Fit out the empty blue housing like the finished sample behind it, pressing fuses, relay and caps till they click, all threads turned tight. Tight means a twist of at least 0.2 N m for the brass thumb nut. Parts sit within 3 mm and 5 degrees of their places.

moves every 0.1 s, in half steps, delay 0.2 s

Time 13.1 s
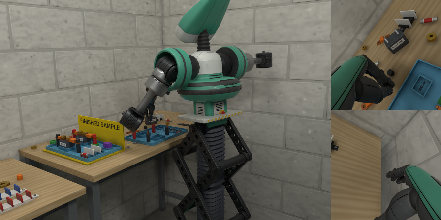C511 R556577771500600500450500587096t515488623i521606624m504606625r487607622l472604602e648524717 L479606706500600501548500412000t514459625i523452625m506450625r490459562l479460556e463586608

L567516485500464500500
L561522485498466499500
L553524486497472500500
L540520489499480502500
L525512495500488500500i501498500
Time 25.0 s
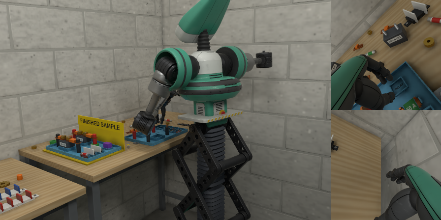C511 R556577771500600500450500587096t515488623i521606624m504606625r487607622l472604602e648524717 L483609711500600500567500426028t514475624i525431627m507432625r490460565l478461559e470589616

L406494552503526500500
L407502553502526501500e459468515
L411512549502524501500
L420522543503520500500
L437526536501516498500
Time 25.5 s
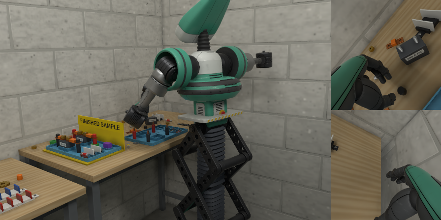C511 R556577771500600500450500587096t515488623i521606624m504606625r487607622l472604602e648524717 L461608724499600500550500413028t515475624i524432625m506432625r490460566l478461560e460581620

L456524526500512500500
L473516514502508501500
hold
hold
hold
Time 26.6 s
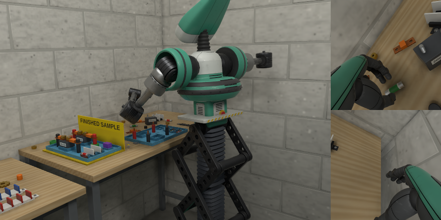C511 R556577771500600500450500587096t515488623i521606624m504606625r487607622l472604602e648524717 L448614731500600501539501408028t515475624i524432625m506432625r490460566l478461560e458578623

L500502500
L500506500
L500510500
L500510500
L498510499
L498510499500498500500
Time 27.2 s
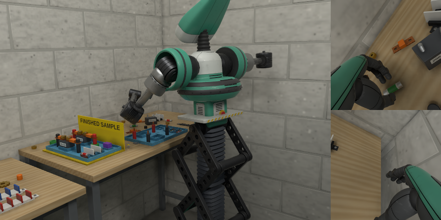C511 R556577771500600500450500587096t515488623i521606624m504606625r487607622l472604602e648524717 L448616731500600501539501408028t515475624i524432625m506432625r490460566l478461560e458578623

L500510500
L502510501
L500510500
L500508500
L500508500
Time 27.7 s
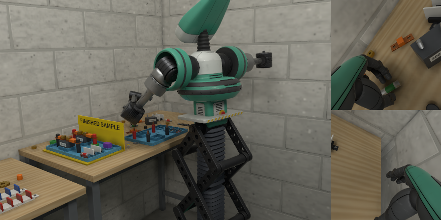C511 R556577771500600500450500587096t515488623i521606624m504606625r487607622l472604602e648524717 L448619731500600501540501408028t515475624i524432625m506432625r490460566l478461560e459579623

L500510500
L498510499
L498510499
L500500500
Lt500499500
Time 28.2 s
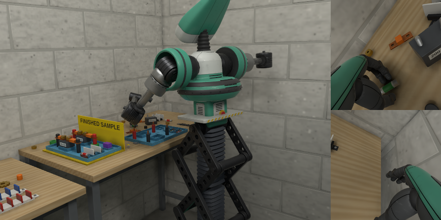C511 R556577771500600500450500587096t515488623i521606624m504606625r487607622l472604602e648524717 L448620731500600501540501408028t515475624i524432625m506432625r490460566l478461560e459580623

hold
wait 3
Lt500498500m500501500
Lt500495500i500504500m500505500
hold
Lt500495500i500504500m500505500
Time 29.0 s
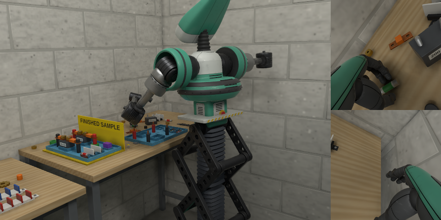C511 R556577771500600500450500587096t515488623i521606624m504606625r487607622l472604602e648524717 L448620731500600500540500408025t515473625i524433625m506434625r490460566l478461560e459580623

L498500499t500495500i500504500m500505500
Lt500495500i500504500m500505500
L500500500t500495500i500504500m500505500
Lt500494500i500505500m500505500
Lt500499499i500505500m500500499
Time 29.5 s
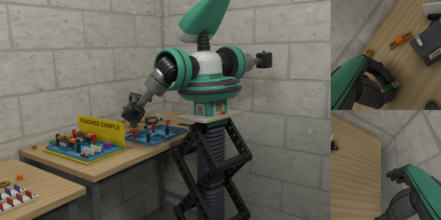C511 R556577771500600500450500587096t515488623i521606624m504606625r487607622l472604602e648524717 L448620731500600500540500408013t515468625i524439625m506441625r490460566l478461560e459580623

Li499505500m500499499
Lt500492497i499501499m500504498r500500499
Lt501485496i499503498m500507498r500500497l501500498
Lt502481495i499505497m499509497
Lt502483495i499507497r500500497l501499497
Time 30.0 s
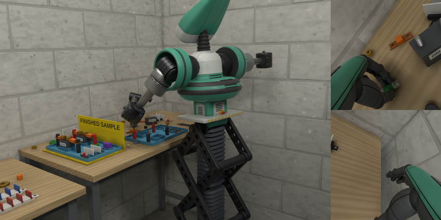C511 R556577771500600500450500587096t515488623i521606624m504606625r487607622l472604602e648524717 L448620731500600500540500408010t515467624i524442626m507442625r490460566l478461560e459580623

Lr500500497
Lt501485495l501500497
Lm500509496r500500497l500500498
hold
Li498507498r500500497l500500498
L507488495500498500500
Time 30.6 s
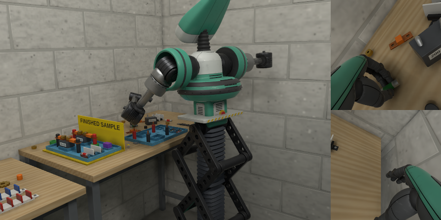C511 R556577771500600500450500587096t515488623i521606624m504606625r487607622l472604602e648524717 L448620731500600501540501408008t515465625i524441625m507442626r491460560l479460555e459580623

L516472490500496500500r499499498l500499498
L539462478500490500500
L565462465500482500500
L582464454500478500500m499510496r500499499l500499499
L592464448498476499500
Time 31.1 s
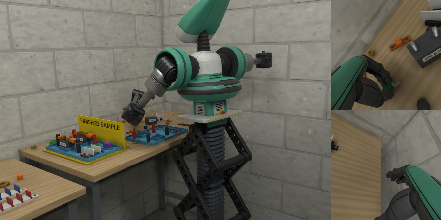C511 R556577771500600499450501587096t515488623i521606624m504606625r487607622l472604602e648524717 L456614726500600501547501412008t515465625i523441625m507442626r490459557l478459552e460582620

L596468447498474499500
L598474446497474500500r500499499l500500499
L598486446497474500500e537524499
L600496445498474499500e541524500
L593508447498474499500e547524497
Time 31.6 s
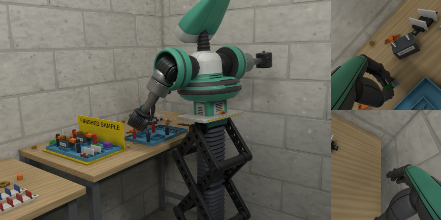C511 R556577771500600499450501587096t515488623i521606624m504606625r487607622l472604602e648524717 L482607711500600501568501426008t515465625i523441625m507442626r490458556l478459551e469588617

L583520452499476502500e549522494
L567526462499482502500e539518493
L547524474498488499500
L527514486498494499500
L509504495
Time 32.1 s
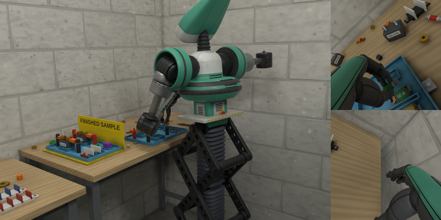C511 R556577771500600499450500587096t515488623i521606624m504606625r487607622l472604602e648524717 L499612701500600501579501438008t515465625i523441625m507442626r490457556l478459551e479594615

hold
hold
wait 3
Lm499510495r500499500
hold
hold
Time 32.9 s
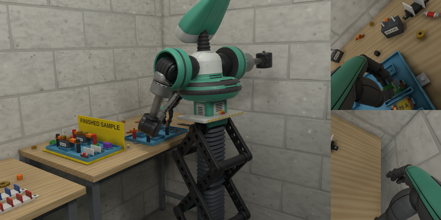C511 R556577771500600500450500587096t515488623i521606624m504606625r487607622l472604602e648524717 L500612701500600500579501439008t515465625i523441625m506442626r490457556l478459551e480594615

L497500500
L497504500500502500500
L497508503500504500500
L497512503497504500500
L497512503497504500500
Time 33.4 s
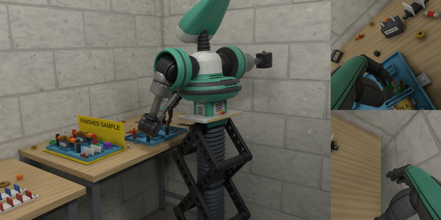C511 R556577771500600500450500587096t515488623i521606624m504606625r487607622l472604602e648524717 L500613701500600500578501438008t515465625i523441625m506442626r490457556l478459551e480594614

L499510502
L500510500t500486496m499510495
L500508500
L500508500
L500506500
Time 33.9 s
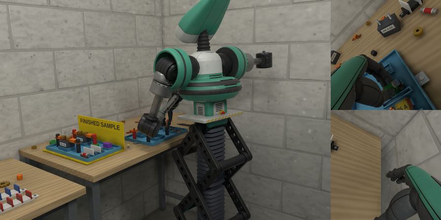C511 R556577771500600500450500587096t515488623i521606624m504606625r487607622l472604602e648524717 L500616701499600499577500437009t515466625i523442625m506443625r490457556l478459551e480594614

L501506498t501484495i500505499
L501506498500500500500
L500500500
hold
L500500500
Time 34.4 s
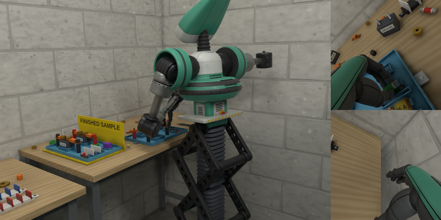C511 R556577771500600500450500587096t515488623i521606624m504606625r487607622l472604602e648524717 L500616701499600499577500436008t515466625i524443625m506443625r490457556l478459551e480594613

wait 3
Lt501489497i499503499m500506497
Lt500498500i500501500m500501500
Lt500501500i500499500m500499500
Lt500501500i500498500m500499500
Lt500502500i500498500m500498500
Lt500502500i500497500m500498500
Lt500505499i500495500m500494500r500501502l500501501
Lt500503499m500495500r500502505l501503503
Lt500501499r500501504l501502505
Lr500503504
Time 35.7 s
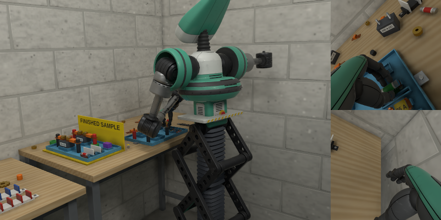C511 R556577771500600500450500587096t515488623i521606624m504606625r487607622l472604602e648524717 L500616701499600499577500437021t514472625i524436626m506437625r490458558l478460552e480594613

Lr500502504
Lt500499500m501500500l500500502
L500496500r500500502
L500488500r500500502l500500502
L500482500
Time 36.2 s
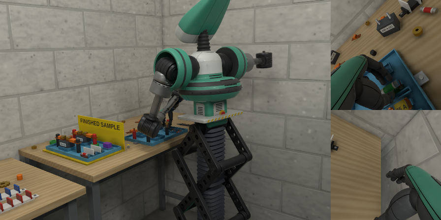C511 R556577771500600500450500587096t515488623i521606624m504606625r487607622l472604602e648524717 L500616701499600499577500437020t515471624i524436626m506436625r490460564l478461557e480594614

L500482500l501500502
L500484500r500499501
hold
hold
hold
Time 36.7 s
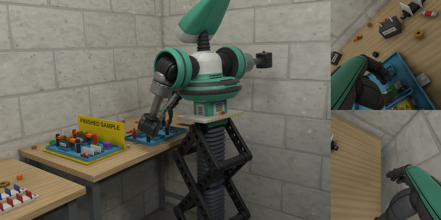C511 R556577771500600500450500587096t515488623i521606624m504606625r487607622l472604602e648524717 L500612701499600499577500437020t515471624i524436626m507436625r490460566l479461559e480594615

Lt500496500i500505500m500504500
Lt500495500i500506500m500505500
L498498499i500506500m500505500
Lt500495500i500507500m500506500
Lt500496500i500506500m500506500
L500500500t500496500i500507500m500506500
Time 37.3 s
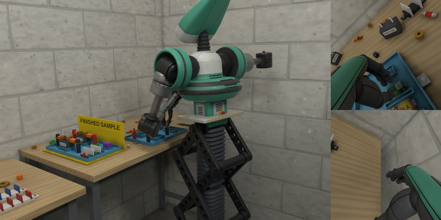C511 R556577771500600500450500587096t515488623i521606624m504606625r487607622l472604602e648524717 L499612701499600499577500437008t515466624i524443626m507442626r490460566l479461559e480594615

Lt500495500m500506500
Lt500495500
L500506500t500495500
L500512500t500496499i499502499m499502499
L500516500t501495498i499503499m499503498r500500499l500500499
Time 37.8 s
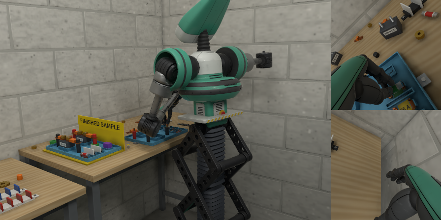C511 R556577771500600500450500587096t515488623i521606624m504606625r487607622l472604602e648524717 L499613701499600499577500436000t515460625i524449626m507449626r490460566l479461559e480594615

L501518498i499506498m499504498r500500497l500500498
L503522497t501493497i499507497m500505498
L501526496r500500497l500500498
L501526496l500499498
L501524496i498503499r500499498
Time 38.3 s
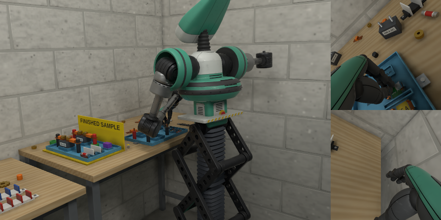C511 R556577771500600500450500587096t515488623i521606624m504606625r487607622l472604602e648524717 L499614702499600500577501437000t515460624i524453625m506450625r490460563l479461557e480594614

hold
hold
L502526494
L502530494
L502534494
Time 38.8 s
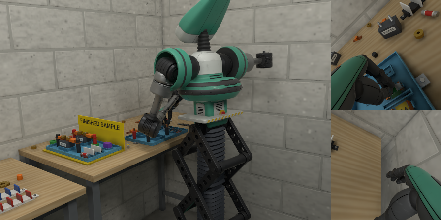C511 R556577771500600500450500587096t515488623i521606624m504606625r487607622l472604602e648524717 L499615702499600501577501437000t514461624i523453624m507450624r491459561l479460556e480594614

L502536494
hold
hold
hold
L499538494
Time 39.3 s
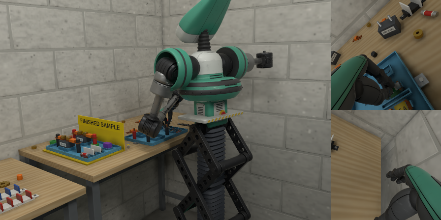C511 R557577771500600500450500587096t515488623i521606624m504606625r487607622l472604602e648524717 L500615702499600501577501437000t514461624i524453625m507447626r491459561l479460556e480594614

L499544494
L498544493
L498544493
hold
hold
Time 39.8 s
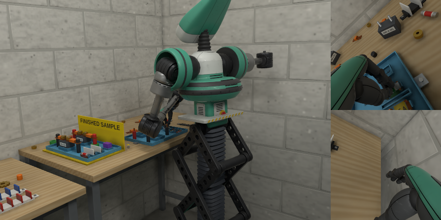C511 R557577770500600500450500587096t515488623i521606624m504606625r487607622l472604602e648524717 L500615702499600502578502437000t513462624i524452625m507447626r491459561l479460556e480594613

L499536494
L499526494496500499500
L498518496497500500500
L500510497
L500502497
L501494498500500500500
L500486500r499500499l500500499
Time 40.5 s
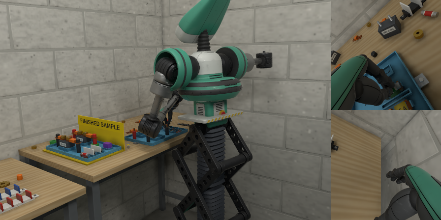C511 R556577771500600500450500587096t515488623i521606624m504606625r487607622l472604602e648524717 L500615702499600501578501437000t514460624i523453625m507447627r491459561l479460556e480594614

L500482500503500500500e493496505
L500486500i499501499m499504498
Lt502491498r500499499l501500499
Lt502490497i499502499m499505497r500499498l501499498
Lt502490497i499504499r500499498
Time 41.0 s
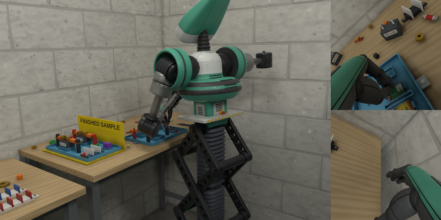C511 R556577771500600500450500587096t515488623i521606624m504606625r487607622l472604602e648524717 L500612702499600502578502437000t514459624i523452625m506450626r490459560l478460555e480594614

Lt502489496i499505498m499506496r500499498l500499498
L500502497497498500500t502492497i499504498m500505497r500499497l500500498
L501504496t501498499i499500499m500502499r500499498l500500499
L499504494497496500500i499500500r500500501l500500501
L498506496498496499500t501497499r500501502
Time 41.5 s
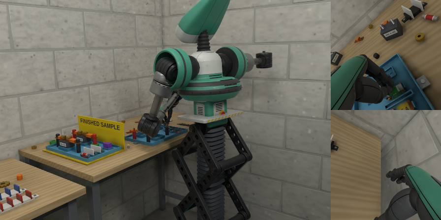C511 R556577771500600500450500587096t515488623i521606624m504606625r487607622l472604602e648524717 L500612702499600501578501438000t514458624i524451625m506449625r490457557l478459552e480594615

L497506497r500501503l501501502
L498508499
L501508498l501501501
L501508498i500505498m500504498l500500501
L500500500m500504499
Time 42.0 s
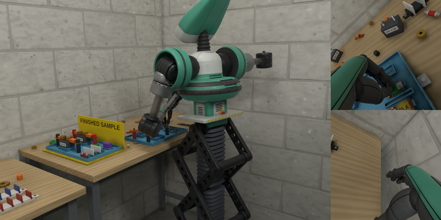C511 R556577771500600500450500587096t515488623i521606624m504606625r487607622l472604602e648524717 L499614701500600501579501439000t514458624i523450625m506449625r490458560l479460554e480594614

hold
Li499503499
L501500498
hold
hold
L501502498
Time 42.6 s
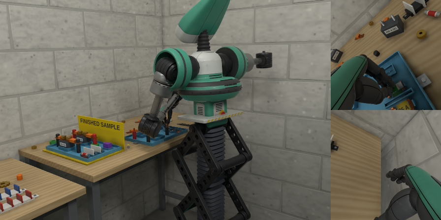C511 R556577771500600500450500587096t515488623i521606624m504606625r487607622l472604602e648524717 L499614701500600501579501439000t514459624i524452625m506450626r490458560l478460555e480594614

L501504498
L503506500
L504506501
L506504502
hold
L504504501
hold
L503504500
